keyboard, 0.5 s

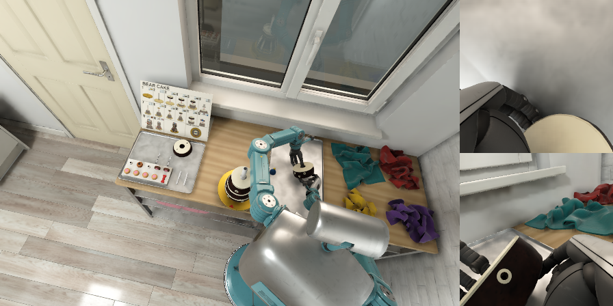R 521 1219 547, -29 64 71, 92 -1 39, 39, tips 15 10 124, 15 84 125, 7 44 74. L 494 1219 609, 35 46 -82, 17 -89 -42, 38, tips 16 -20 124, 23 -74 125, 6 -72 125. Base. Camera 1263, 6 87 49, 100 -7 0

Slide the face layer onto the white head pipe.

R> a5 f2 w14 i1 j1 L> d1 r7 x15 thumb 0 5 1 index 0 -2 1 middle 0 -3 1
